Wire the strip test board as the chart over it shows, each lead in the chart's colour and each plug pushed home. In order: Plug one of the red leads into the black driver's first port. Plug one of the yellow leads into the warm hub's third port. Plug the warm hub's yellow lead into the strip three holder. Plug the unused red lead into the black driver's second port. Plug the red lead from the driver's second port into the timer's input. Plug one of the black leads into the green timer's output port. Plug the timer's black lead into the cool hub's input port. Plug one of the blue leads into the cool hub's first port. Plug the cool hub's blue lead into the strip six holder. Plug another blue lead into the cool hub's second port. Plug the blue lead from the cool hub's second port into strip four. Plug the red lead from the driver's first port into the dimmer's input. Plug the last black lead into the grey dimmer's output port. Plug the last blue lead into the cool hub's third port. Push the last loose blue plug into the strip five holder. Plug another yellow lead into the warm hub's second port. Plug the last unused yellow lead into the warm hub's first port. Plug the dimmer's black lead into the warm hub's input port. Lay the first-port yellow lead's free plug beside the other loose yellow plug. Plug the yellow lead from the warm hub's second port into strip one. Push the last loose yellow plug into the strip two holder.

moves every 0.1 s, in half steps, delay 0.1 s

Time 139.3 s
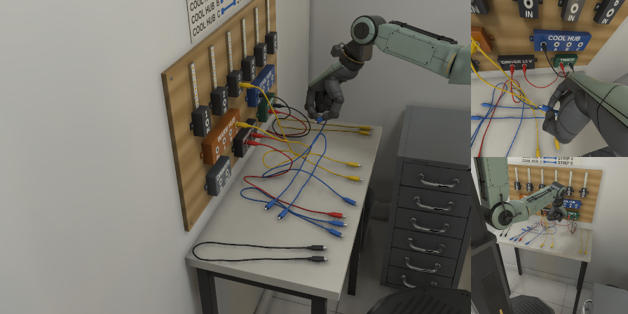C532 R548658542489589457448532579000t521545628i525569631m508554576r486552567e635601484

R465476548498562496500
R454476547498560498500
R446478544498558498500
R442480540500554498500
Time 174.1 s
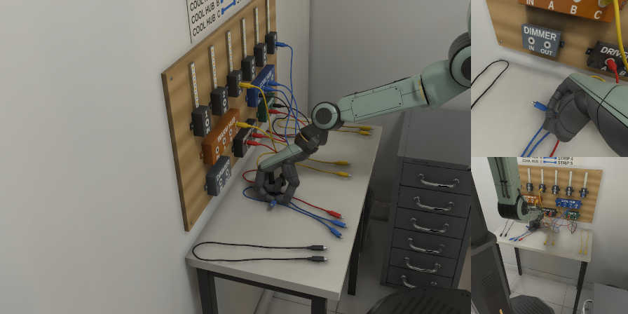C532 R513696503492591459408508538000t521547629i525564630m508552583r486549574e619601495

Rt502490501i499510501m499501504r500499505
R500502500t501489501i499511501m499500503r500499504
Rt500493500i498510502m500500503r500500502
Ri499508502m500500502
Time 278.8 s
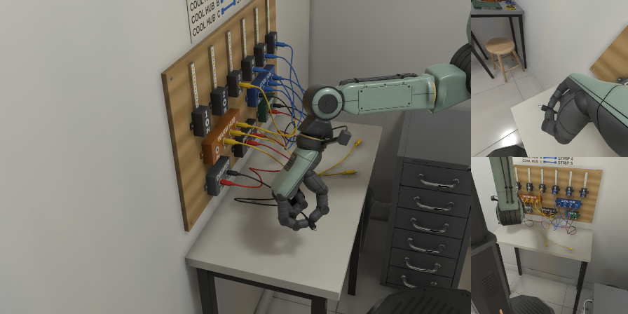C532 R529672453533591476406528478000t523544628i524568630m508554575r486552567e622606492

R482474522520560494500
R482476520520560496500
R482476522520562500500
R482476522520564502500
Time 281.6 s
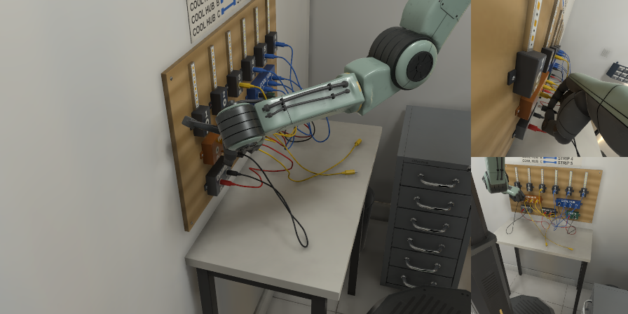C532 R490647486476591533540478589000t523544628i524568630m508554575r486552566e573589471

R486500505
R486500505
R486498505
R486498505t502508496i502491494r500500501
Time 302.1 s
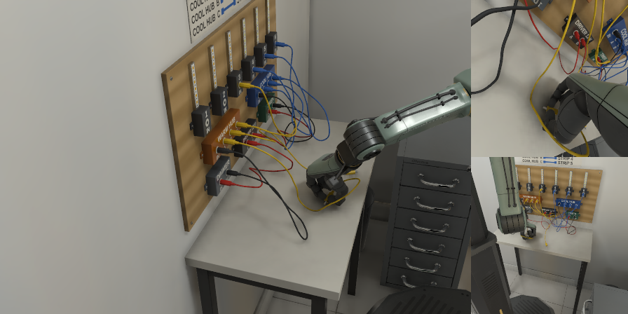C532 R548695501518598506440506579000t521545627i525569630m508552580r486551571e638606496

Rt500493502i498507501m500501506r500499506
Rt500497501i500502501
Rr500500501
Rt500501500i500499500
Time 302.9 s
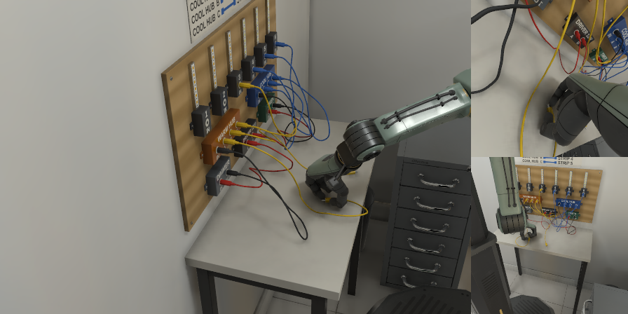C532 R548695501518598506440506579007t522538629i524575631m508553589r487548580e638606496

R500490500
R500482500
R500476500
R500474500
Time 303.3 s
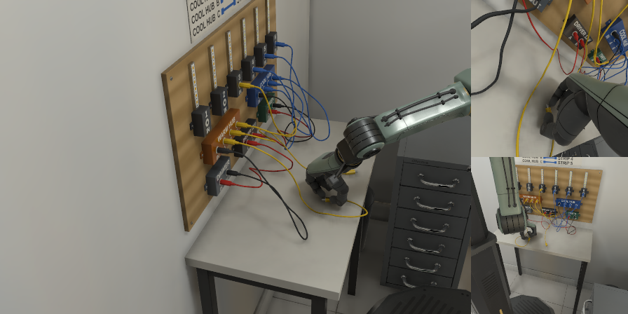C532 R548693501518598506440506579007t522538629i524575631m508553589r487548580e638606496

R500476500
R500482500
R500490500
hold
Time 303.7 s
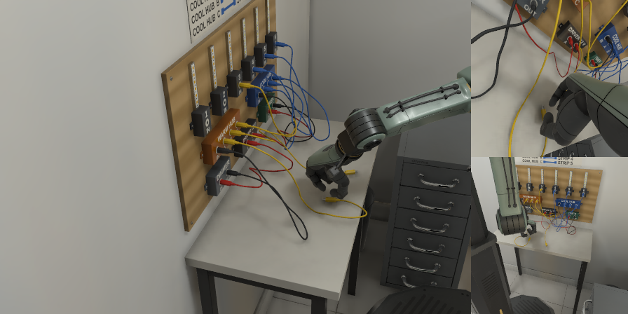C532 R548688501518598506440506579007t522538629i524575631m508553589r487548580e640605496

hold
hold
R500494500
R500484500e498484500
R500474500e498470500
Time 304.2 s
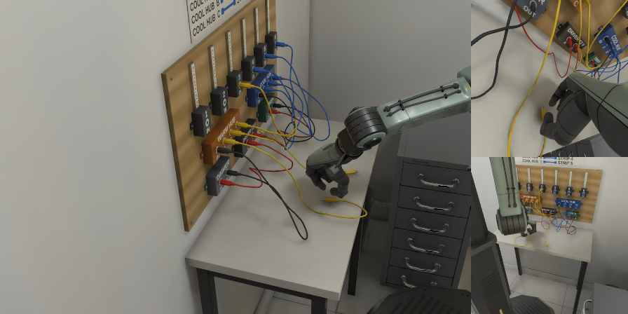C532 R548687501518598506440506579007t522538629i524575631m508553589r487548580e640605496

R500476500e496472500
R500488500e498486500
hold
hold
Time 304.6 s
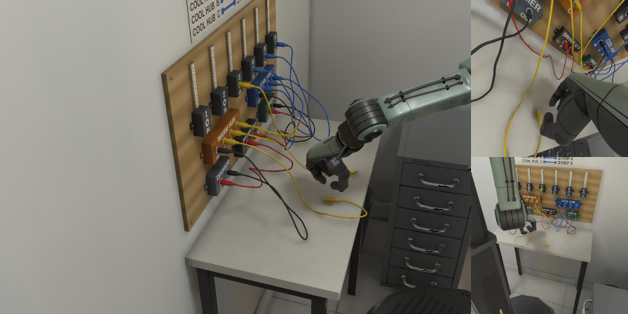C532 R548683501518598506440506579007t522538629i524575631m508553589r487548580e640600496

R509500507506500495500
R518504516511500493500
R520512518513498491500
R522520518515496490500
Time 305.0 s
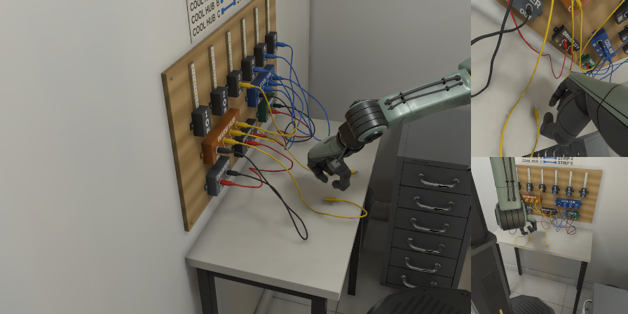C532 R550683503521597510440505580007t522538629i524575631m508553589r487548580e640600496

R518522514515496492500
R511522509511496493500
R504514504506496495500
hold
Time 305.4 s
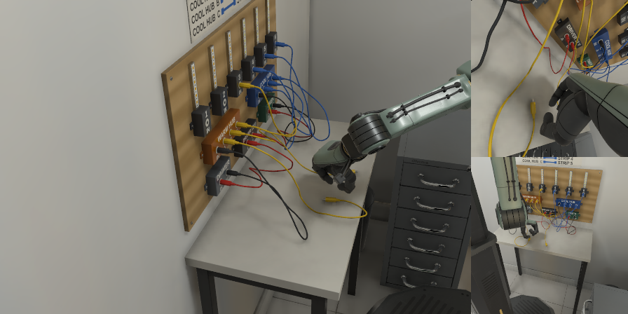C532 R554688507526594521438500578007t522538629i524575631m508553589r487548580e638601496

hold
R495500494500530500500
R491504491498562500500
R486508485496582498500
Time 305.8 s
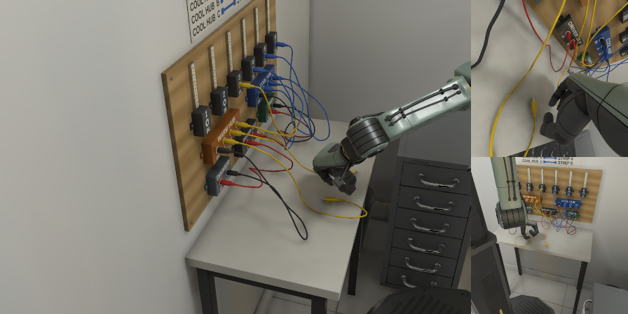C532 R554688507528594519444500583007t522538629i524575631m508553589r487548580e635601495

R486514483496594498500
R488520485498584498500
R493524491498562498500
R498524496498534498500
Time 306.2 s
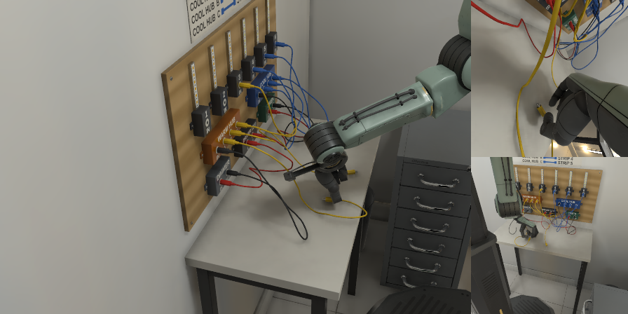C532 R552692502533594496504502600007t522538629i524575631m508553589r487548580e613600490

R500520498500512498500i500498500
R500512498t500500499i500499499
Rt500504498i501495498m500500498r500500498
Rt501509496i502491497m500500496r500500496
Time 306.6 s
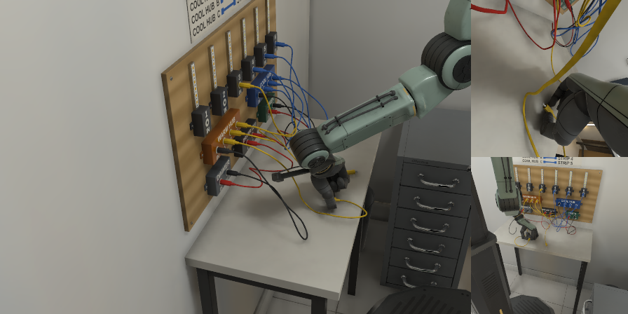C532 R551696502533594491520503598007t522538629i524574630m508553589r487548580e605599489

Rt501512495i502489496
Rt501508497m500500496r500500496
Rt500499501i500500501m500500504r500500503
Rt501507497i501493497m500500502r500501502
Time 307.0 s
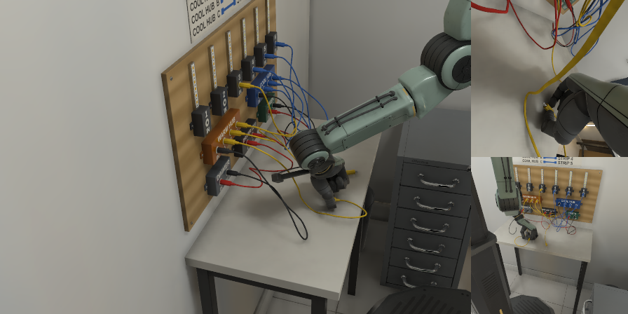C532 R551696501533594491519503598000t523542627i525569628m508553585r487548575e605599489

R500502500t502514493i503486493m500500498r500501498
Rt502517491i503484491
Rt502519490i502483491m500500496
Ri500483491m500500496r500501497
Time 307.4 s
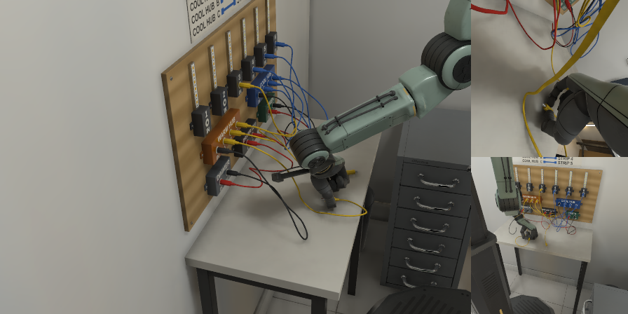C532 R551696501533594491519503598000t523543627i528568629m508553584r487549574e605599489

Ri503482490r500501497
R502502500498500500500m500500496r500501497
Rm500500497r500501497
R502498500
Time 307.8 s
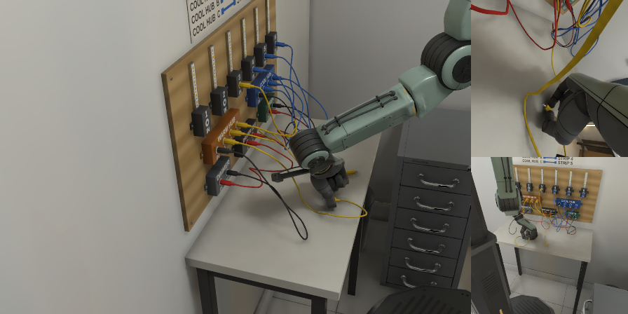C532 R551696501533594491519503598000t521543628i525569630m508553579r487550571e605599489

R500492500t504519489m500501498r500501498
R500488500
R500486500
hold
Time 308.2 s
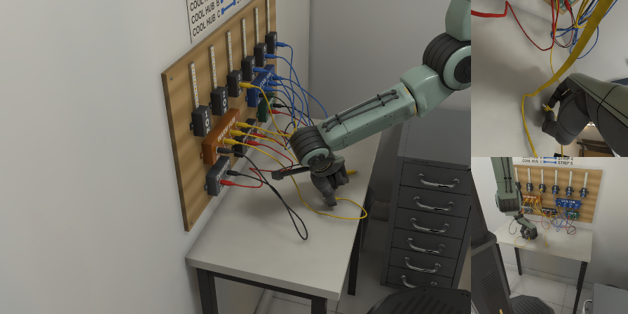C532 R551694501533594490519503598000t521543628i525568630m508554576r486551568e606599489

hold
hold
hold
R502494516500510502500
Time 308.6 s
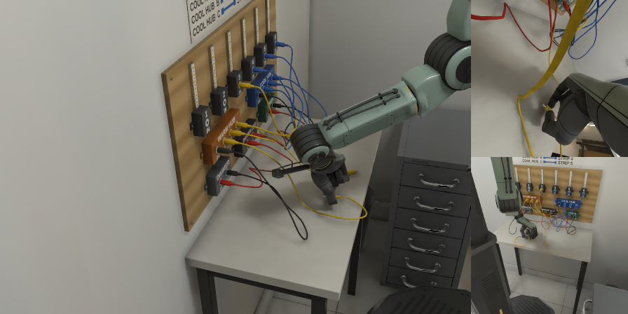C532 R551693501533594490519503598000t521543628i525568630m508554576r486551568e607600489

R501488534501522506500
R499490548499532506500
R491496555500538504500
R483500556502538498500
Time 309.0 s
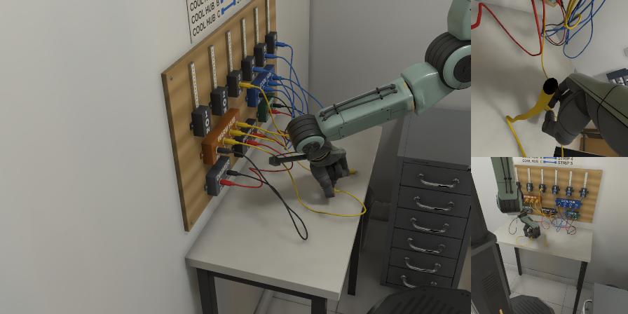C532 R551692508528595485534505594000t521543628i525568630m508554576r486551568e607600491

R479504550503532494500
R481510536505524491500
R488514523505516491500
R495512513
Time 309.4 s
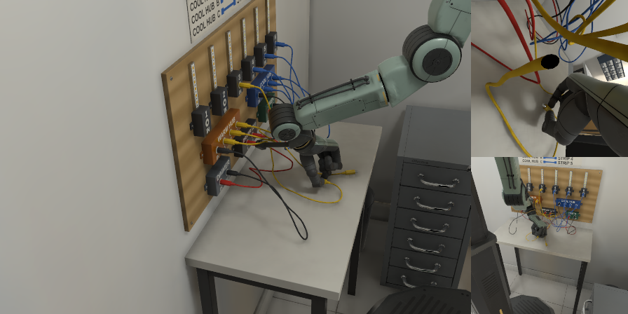C532 R547693518527594480556502583000t521543628i525568630m508554576r486551568e594596495

R500512504
R502508500
hold
hold
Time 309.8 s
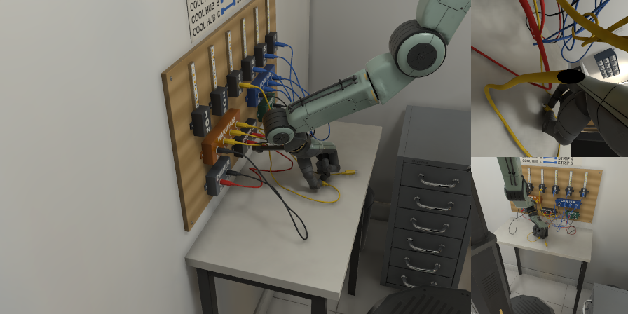C532 R547695520528594480558499581000t521543628i525568630m508554576r486551568e588594496

hold
Rt502510495i501490494
R500500500t500499500i500499500
Ri500501500
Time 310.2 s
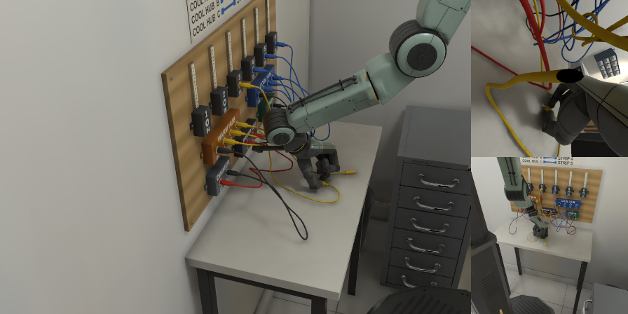C532 R547695520528594481558499581000t521543628i525569630m508554576r486551568e589594496

Rt500499500
Rt500499500i500502500
Rt500498500
Rt500496500i500504500
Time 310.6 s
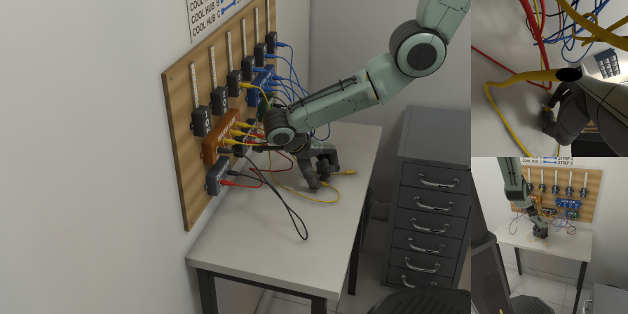C532 R547695520528594481558499581001t521541628i525570630m508554576r486551568e589594496

Ri499504500m500499504r500499503
Rm500499506r500498505
Rt501499500m500499508r500499506
Ri500501500m500500507r500499506
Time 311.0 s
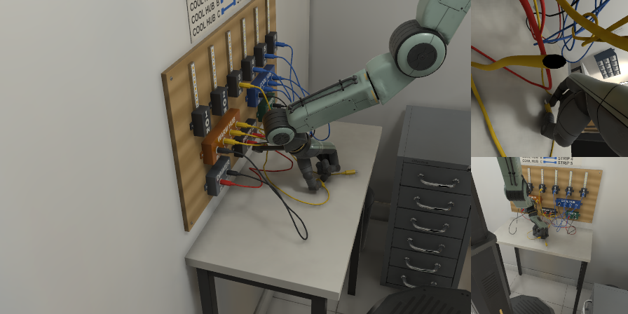C532 R547695520528594481558499581007t521538628i524574630m508553580r487550571e589594496

Rt501500501m499500506r500499506
hold
Rm500500502r500499503
R500494500504500504500
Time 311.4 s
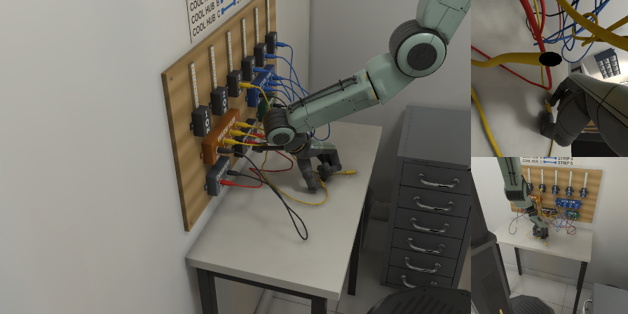C532 R547695520528594481558499581007t522537629i524575630m508552588r487549578e589594496

R502482498511500507500m500500501
R506472495518500514500
R509466493524500522500
R513466491527500529500
